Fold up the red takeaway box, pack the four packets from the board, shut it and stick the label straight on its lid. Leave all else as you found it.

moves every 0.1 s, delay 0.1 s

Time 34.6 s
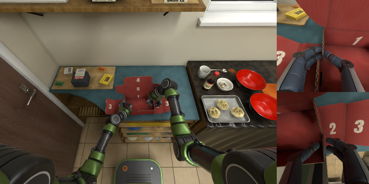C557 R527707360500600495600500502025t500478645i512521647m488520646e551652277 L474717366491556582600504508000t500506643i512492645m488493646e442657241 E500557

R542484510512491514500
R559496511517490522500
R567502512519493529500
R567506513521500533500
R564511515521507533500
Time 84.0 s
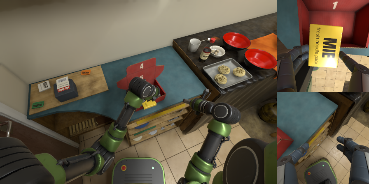C557 R577662334521585549592500461073t500454646i512544647m488544646e547656233 L514667347491599514592503539076t500550645i512457646m488457645e461651272 E500557

L494520544
L491532526
L492539513
L495544504
L497544500
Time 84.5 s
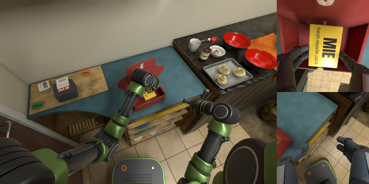C557 R577662334521585549592500461073t500454646i512544647m488544646e547656232 L513677361491599512591503542076t500550645i512457646m488457645e461650276 E500557

L499533499
hold
hold
hold
hold
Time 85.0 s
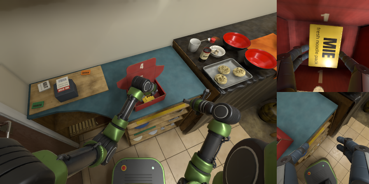C557 R577662334521585549592500461073t500454646i512544647m488544646e547656232 L513687362491599513591503542076t500550645i512457646m488457645e460651274 E500557

hold
hold
L499499499
L498499499
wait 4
L500500500
L500502500
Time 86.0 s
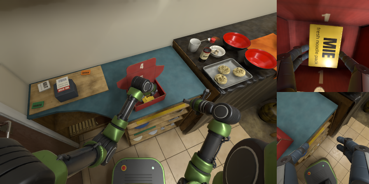C557 R577662334521585549592500461073t500454646i512544647m488544646e547656232 L513687362491599513591503542076t500550645i512457646m488457645e460651274 E500557

L500504499
L499505499
L499506499
L499506499
L499499499
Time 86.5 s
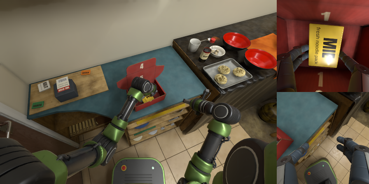C557 R577662334521585549592500461073t500454646i512544647m488544646e547656233 L513689362491599513591503542076t500550645i512457646m488457645e460651274 E500557

hold
hold
hold
hold
hold
L499498499t500494500i500505500m500505500
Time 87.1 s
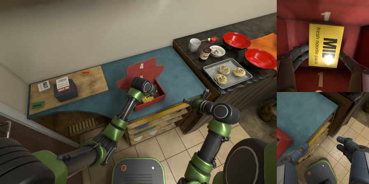C557 R577662334521585549592500461073t500454646i512544647m488544646e547656232 L513689362491599513591503542076t500550645i512457646m488457645e460651274 E500557

Lt500497500i500502500m500502500
Lt500501500i500500501m500500501
L500495499t500502500i500498501m500498501
L500480498t500503500i500497501m500497501
L501462497t500504500i500496500m500496501
L501448496t500502500i500495500m500494500
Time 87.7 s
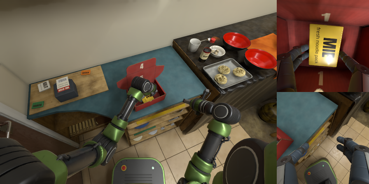C557 R577662334521585549592500461073t500454646i512544647m488544646e547656232 L513686362491599513591503542081t500552645i512454647m488454646e460651274 E500557

L498443495t500501500i500494500m500494500
L482449489499498504500t500502500i500493500m500494500
L463459482499497508500i500495500
L447469475499496511500m500497500
L439476471501496512500
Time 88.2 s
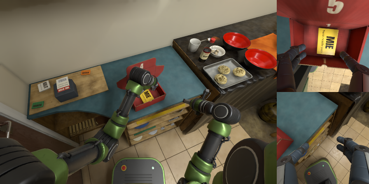C557 R577662334521585549592500461073t500454646i512544647m488544646e547656232 L507666358486598513590507544092t500555645i512446647m488447647e460650276 E500557

L435482469503496511500
L434487469505497509500
L432490471508496507500
L431493474510495506500
L429495480511492504500
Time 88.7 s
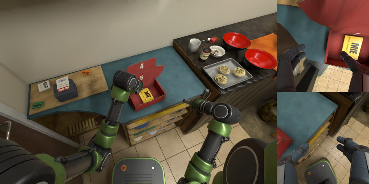C557 R577662334521585549592500461073t500454646i512544647m488544646e547656233 L481660347474595518586515549093t500556645i512446647m488446647e451655262 E500557

L428496487511489502500
L427497495511484500500
L428499503509480498500
L428501511506476496500
L429503517504473494500
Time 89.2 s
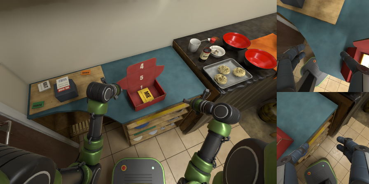C557 R577662334521585549592500461073t500454646i512544647m488544646e547656233 L453659344469592525575507566093t500556645i512446647m488446647e444657250 E500557

L430505521501471492500
L431506524500469490500
L431505526498469489500
L431505527497469488500
L430504527497470487500
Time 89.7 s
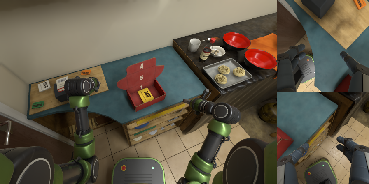C557 R577662334521585549592500461073t500454646i512544647m488544646e547656233 L425661353473595514543499590093t500556645i512446647m488446647e441656260 E500557

L430503527497471487500
L430501527497472487500
L430500526498473488500
L430499525498474488500
L430499523498476489500
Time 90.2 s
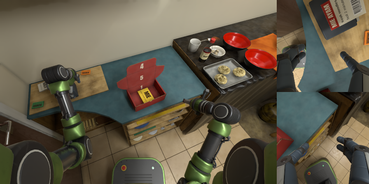C557 R577662334521585549592500461073t500454646i512544647m488544646e547656232 L398662363488599501505499600093t500556645i512446647m488446647e430650278 E500557

L429499522499477489500
L429500522499478490500
L429502521500479491500
L430504521500480493500
L431507520501482495500
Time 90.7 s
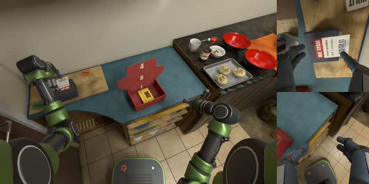C557 R577661334521585549592500461073t500454646i512544647m488544646e547656232 L372663372503600498477503597093t500556645i512446647m488446647e417642289 E500557

L432511521501483497500
L434516520502485500500
L436521520501486502500
L439528519501489506500
L445531518500491509500
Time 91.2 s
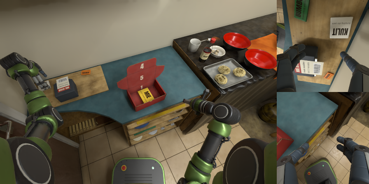C557 R577661334521585549592500461073t500454646i512544647m488544646e548656232 L343669381508600500453504588093t500556645i512446647m488446647e399625300 E500557

L461525512
hold
hold
hold
hold
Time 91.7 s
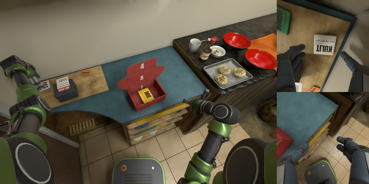C557 R578661334521585549592500461073t500454646i512544647m488544646e548656232 L330677385501600500448501585093t500556645i512446647m488446647e395617304 E500557

hold
hold
hold
L503499499
hold
hold
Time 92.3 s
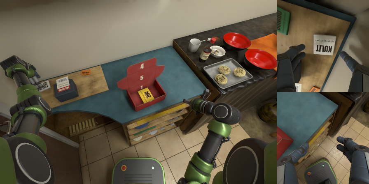C557 R577661334521585549592500461073t500454646i512544647m488544646e548656232 L330677385501600500448500585093t500556645i512446647m488446647e395618304 E500557

hold
hold
L499512498500499501500t500497501i500501500m500501500
L498524498500498501500t500493501i500504500m500504500
L498532497t500498500i500501500m500501500
L499529498t500495500i500503500m500504500
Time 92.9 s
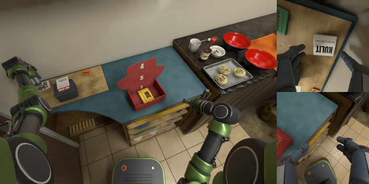C557 R577661334521585549592500461073t500454646i512544647m488544646e548656232 L330681385500600500447500585087t500552646i512447647m488447647e395617304 E500557

L500519498t500501500i500501500m500501500
L501509499t500501500
L501502499
hold
hold
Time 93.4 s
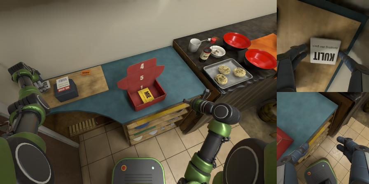C557 R577661334521585549592500461073t500454646i512544647m488544646e548656232 L329688385500600500446500584086t500552646i512448647m488449647e394616305 E500557

Lt500496500i500504500m500504500
Li500505500m500505500
Lt500496500m500505500
Lt500496500i500505500m500505500
Lt500496499i500505499m500505498
Lt500495498i500505499m500505497
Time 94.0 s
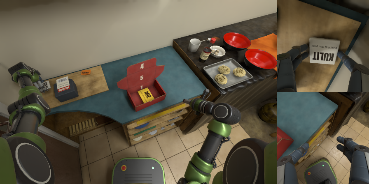C557 R577661334521585549592500461073t500454646i512544647m488544646e548656232 L329688385500600500446500584077t500547646i512453647m488454646e394616305 E500557

Lt500495496i500505496m500506494
Lt500500501i500506494m500501501
Lt500496501i500503501m500503501
Lt500491501i500503503m500505502
Lt500490499m500506500
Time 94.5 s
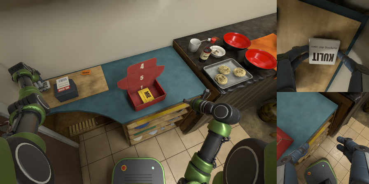C557 R577661334521585549592500461073t500454646i512544647m488544646e548656232 L329688385500600500446500584072t500545645i512457645m488457645e394616305 E500557

Li500506500
Lm500507499
hold
Li500506500
hold
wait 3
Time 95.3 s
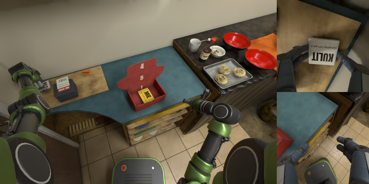C557 R577661334521585549592500461073t500454646i512544647m488544646e548656232 L329688385500600500446500584071t500544644i512457645m488457645e394616305 E500557

L501498499
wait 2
L501494499
L501489498
L501482498
L502474498500501499500
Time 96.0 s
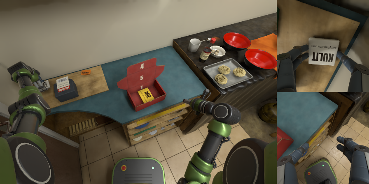C557 R577661334521585549592500461073t500454646i512544647m488544646e548656232 L329686384500600500446500584071t500544644i512457645m488457645e394617304 E500557

L506459497496506496500
L512446495493512492500
L526442496494520490500
L541448496498526489500
L557463496504530491500
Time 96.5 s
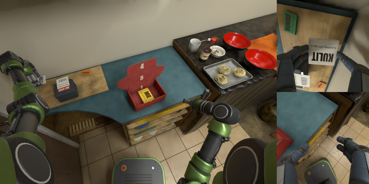C557 R578661334521585549592500461073t500454646i512544647m488544646e548656232 L336668383508599494462509592071t500544644i512457645m488457645e394616305 E500557

L567477495509530492500
L573488493512529495500
L575494491513527496500
L575496488513525498500
L575497486513523498500
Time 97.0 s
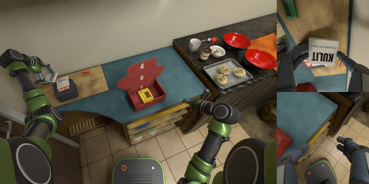C557 R577661334521585549592500461073t500454646i512544647m488544646e548656232 L363662382514599503500496600071t500544644i512457646m488457645e405632296 E500557

L574497483513521499500
L573497481513520499500
L573496479512519499500
L572495477511519499500
L571493475511518500500
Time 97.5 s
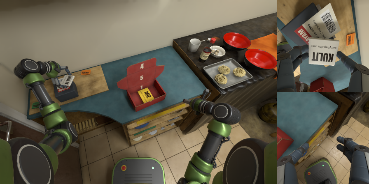C557 R577661334521585549592500461073t500454646i512544647m488544646e547656232 L391661375517597516527480594071t500544644i512457646m488457645e420645283 E500557

L570492474511517500500
L569491472510516500500
L569490471509516499500
L568489470509516499500
L566489469508516499500
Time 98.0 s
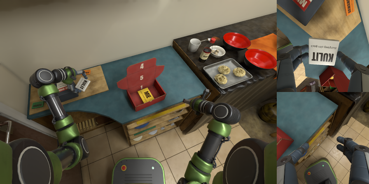C557 R577661334521585549592500461073t500454646i512544647m488544646e547656232 L419657365521595525548468582071t500544644i512457646m488457645e432653269 E500557

L566489468508516500500
L565489467507516500500
L565489467506516500500
L565490467505516499500
L566492468503516499500
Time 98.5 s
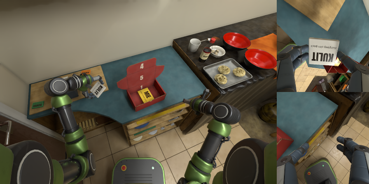C557 R577662334521585549592500461073t500454646i512544647m488544646e547656233 L445653353526592529564461566071t500544644i512457646m488457645e441656256 E500557

L567495470501516500500
L568501476499516502500
L569507482497516503500
L569513492495515505500
L569519501492513507500
